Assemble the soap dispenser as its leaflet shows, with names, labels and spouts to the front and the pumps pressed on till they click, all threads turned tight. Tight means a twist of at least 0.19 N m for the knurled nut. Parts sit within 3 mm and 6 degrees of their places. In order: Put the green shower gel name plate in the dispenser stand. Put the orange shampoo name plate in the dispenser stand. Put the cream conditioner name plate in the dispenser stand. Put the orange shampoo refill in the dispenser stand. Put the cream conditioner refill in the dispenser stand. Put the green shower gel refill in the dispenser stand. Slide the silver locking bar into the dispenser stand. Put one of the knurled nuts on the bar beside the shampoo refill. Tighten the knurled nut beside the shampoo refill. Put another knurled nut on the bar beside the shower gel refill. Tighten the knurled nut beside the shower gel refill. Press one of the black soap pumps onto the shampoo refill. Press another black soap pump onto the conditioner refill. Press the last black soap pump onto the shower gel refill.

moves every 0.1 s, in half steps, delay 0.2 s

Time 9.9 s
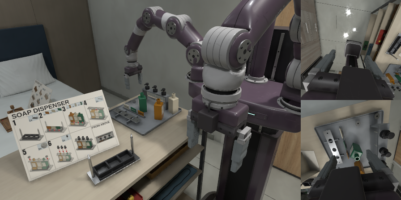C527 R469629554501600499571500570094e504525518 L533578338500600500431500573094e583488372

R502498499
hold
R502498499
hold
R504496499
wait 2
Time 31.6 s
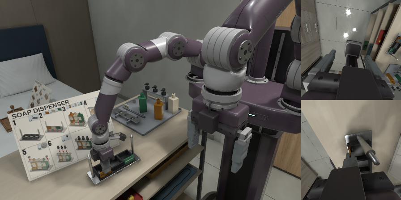C527 R449661409500600500438500578003e484547429 L533578338500600500431500573094e583489373

hold
hold
hold
hold
R503474501
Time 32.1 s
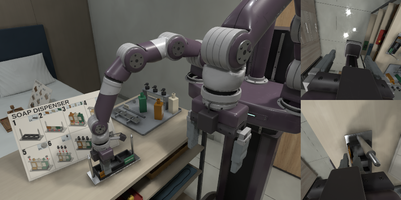C527 R449662410500600500438500578018e484547429 L533578338500600500431500573094e583489373

R501450504500500500512
R502436514500504500500
R502436532500508500500
R503444561500516500500
R504454589500526500500
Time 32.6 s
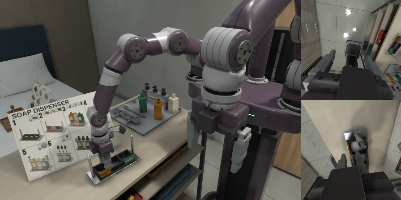C527 R449650413499600499440500580030e485536431 L533578338500600500431500573094e583489373

R505458608499530498500
R505456619501532497500
R507456624502534499500
R506456623502536499500
R506456623502534499500
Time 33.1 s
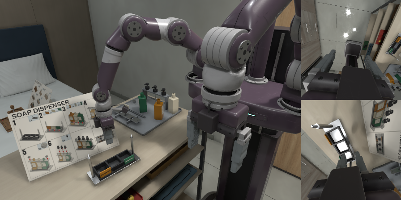C527 R449638441499600499463501593030e485522450 L533578338500600500431500573094e583489373

R504456623502534499500
R505458625502534499500
R505460625502534499500
R503464626504534499500
R503470626504534499500
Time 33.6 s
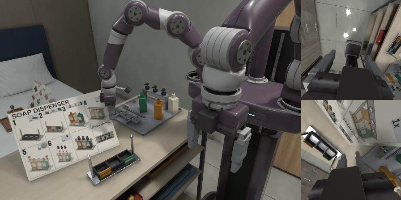C527 R450628473499600499494501600030e489513471 L533578338500600500431500573094e583489372

R502484628502534499500
R505500630502536499500
R506522627502534499500
R504540623503534501500
R505550621503534501500
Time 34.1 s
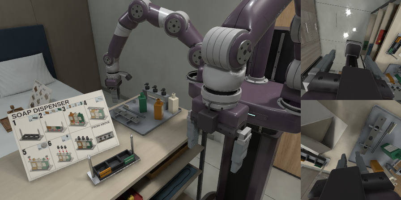C527 R450625503500600499522501598030e492513486 L533578338500600500431500573094e583489372

R507552618502534499500
R505552621503534501500
R505550621503532501500
R506550616503532501500
R507550609503530501500
